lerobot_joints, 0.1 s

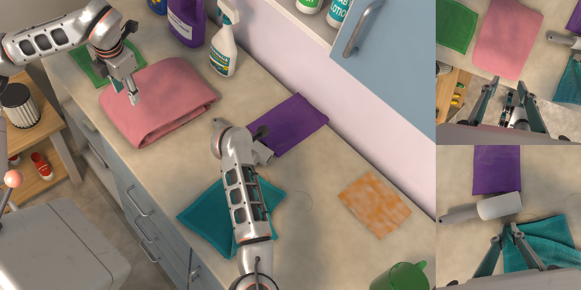R joints 120 -6 -82 54 -140 103 20, 782 66 33, 41 5 -91, 12 -99 0, 14. L joints 148 51 -90 90 -131 146 -10, 601 371 213, 14 2 -99, 12 -99 0, 50. Torso joints 133. Camera 275 -238 1050, 41 34 -85, 73 -68 8
{"right_j1.pos": 119.8, "right_j2.pos": -6.0, "right_j3.pos": -81.5, "right_j4.pos": 53.8, "right_j5.pos": -140.3, "right_j6.pos": 103.3, "right_j7.pos": 20.2, "right_grip.pos": 10, "left_j1.pos": 148.4, "left_j2.pos": 51.0, "left_j3.pos": -90.2, "left_j4.pos": 89.7, "left_j5.pos": -131.1, "left_j6.pos": 146.0, "left_j7.pos": -9.9, "left_grip.pos": 35, "t1.pos": 133.5}

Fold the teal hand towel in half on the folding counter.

{"right_j1.pos": 120.2, "right_j2.pos": -6.1, "right_j3.pos": -81.5, "right_j4.pos": 53.5, "right_j5.pos": -140.1, "right_j6.pos": 103.5, "right_j7.pos": 19.9, "right_grip.pos": 35, "left_j1.pos": 148.4, "left_j2.pos": 51.0, "left_j3.pos": -90.2, "left_j4.pos": 89.7, "left_j5.pos": -131.1, "left_j6.pos": 146.0, "left_j7.pos": -9.9, "left_grip.pos": 35, "t1.pos": 133.5}
